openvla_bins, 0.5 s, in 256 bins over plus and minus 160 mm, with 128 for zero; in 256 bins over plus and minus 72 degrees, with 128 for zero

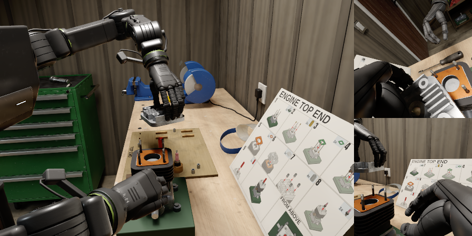R -63 130 477, -2 31 95, 85 -49 18, 11, tips 13 27 105, 18 51 105, 3 51 105, -10 52 102, -23 53 92. L -35 -15 640, 3 93 35, -48 -30 83, 52, tips 12 -9 104, 17 -73 106, 3 -74 105, -10 -74 102, -23 -69 92. Base. Camera 462, -4 -94 -35

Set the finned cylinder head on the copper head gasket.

128 128 127 128 128 128 34 128 128 128 128 128 128 128 128 128 128 128 128 128 128 128 111 156 91 129 157 138 118 128 128 128 128 128 128 128 128 128 128 128 128 128 128 128 128 128 128
